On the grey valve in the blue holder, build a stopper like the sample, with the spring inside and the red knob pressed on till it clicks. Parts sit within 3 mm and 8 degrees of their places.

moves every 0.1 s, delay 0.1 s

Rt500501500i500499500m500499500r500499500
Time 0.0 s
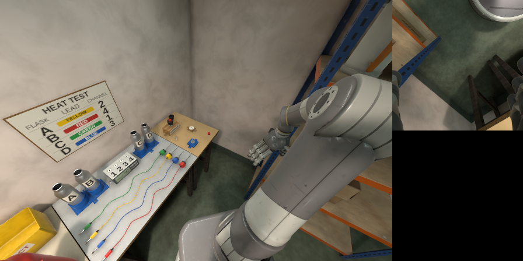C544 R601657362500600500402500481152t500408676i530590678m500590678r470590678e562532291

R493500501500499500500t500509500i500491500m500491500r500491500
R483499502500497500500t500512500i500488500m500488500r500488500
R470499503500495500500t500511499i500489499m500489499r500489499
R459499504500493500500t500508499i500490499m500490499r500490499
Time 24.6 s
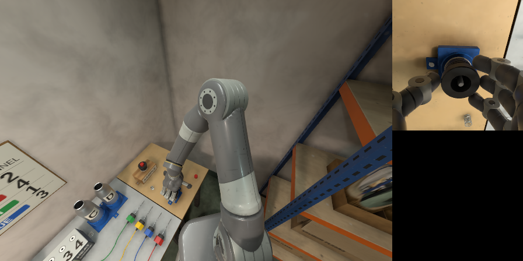C544 R468704335489599496452492412060t500461676i530533677m500544679r470533677e517546326

Rm500501499
Rt500497500i500504500m500497500
R499496500r500502500
R497489501
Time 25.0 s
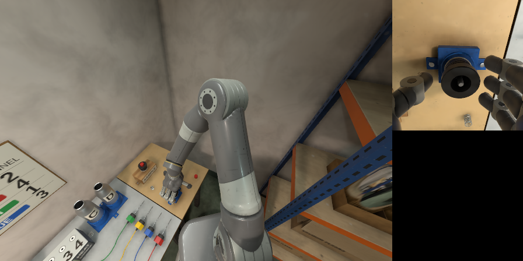C544 R468704335489599496453491412071t500452676i530545678m500547678r470544678e518546326

R490484503
R480484505
R470488508500500498500
R461493510500500496500
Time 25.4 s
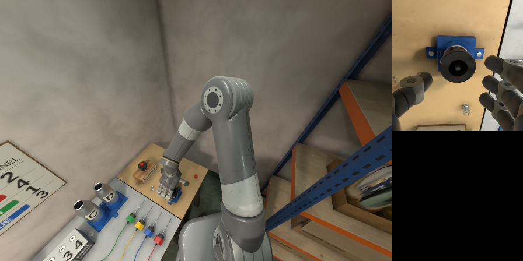C544 R462697337489599497452492412071t500452676i530545678m500546678r470545678e518545324

R456498511500500496500
R455503512500500496500
R457509512500500496500
R462515510
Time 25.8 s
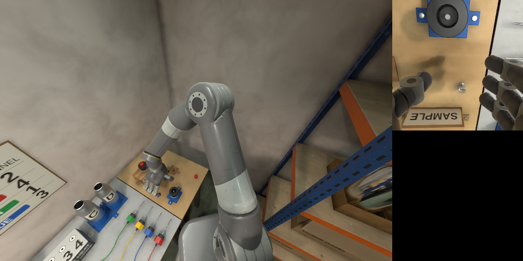C544 R443697342496600496452495412071t500452676i530545678m500546678r470545678e504553329

R470517507
R481516505501500500500
R490511503
hold
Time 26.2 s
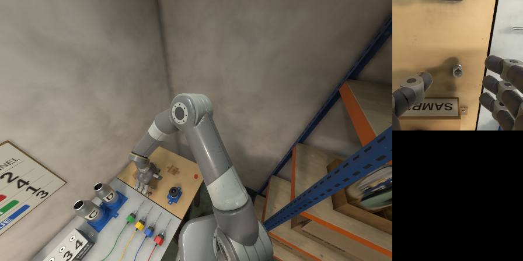C544 R431704345498600496452496412071t500452676i530545678m500546678r470545678e496561333

R500500501
R501500500500500500500
R500500500
hold
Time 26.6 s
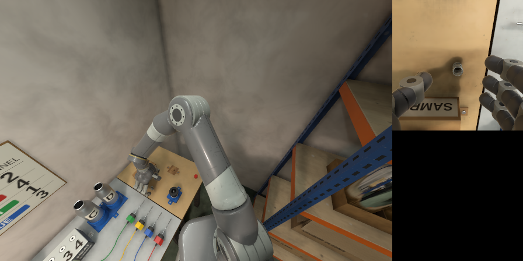C544 R431705345498600496452496412071t500452676i530545678m500546678r470545678e496561333

hold
hold
R500510500t500504500i500496500m500496500r500496500
R500519500t500512500i500488500m500488500r500488500
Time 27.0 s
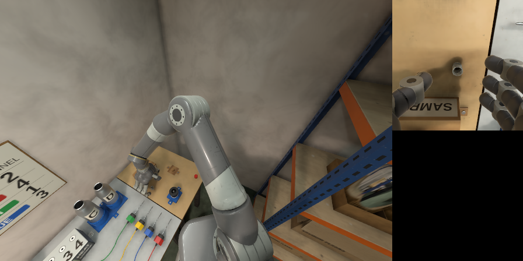C544 R431707345498600496452496412070t500453676i530545678m500545678r470545678e495562334

R500520500t500512500i500488500m500488500
R500515501t500512500i500488500m500488500r500488500
R501509500t500512500i500489500m500489500r500489500
Rt500503500i500498500m500498500r500499500
